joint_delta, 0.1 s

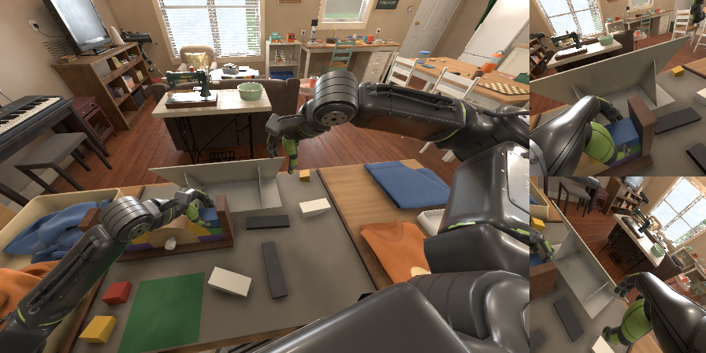R joints 104 62 -84 128 76 -80 58, 429 -198 1077, -1 0 -100, 98 17 -1, 63, tips 15 8 124, 24 85 125, 7 86 125, -10 40 66, -21 39 60. L joints 40 34 -46 123 42 -76 60, 433 30 932, -9 -43 -90, -98 22 -1, 40, tips 15 -19 124, 23 -74 126, 6 -74 125, -10 -42 56, -22 -42 51. Torso joints 409. Base. Head -20 45. Camera 99 -29 1387, 66 -24 -71, -34 -94 0

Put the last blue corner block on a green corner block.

R500500500500500500500501t500499500i500501500m500500500r500500499l500500500 L487498494500479510504485t501483497i499509498m500508498r500500500l501501500
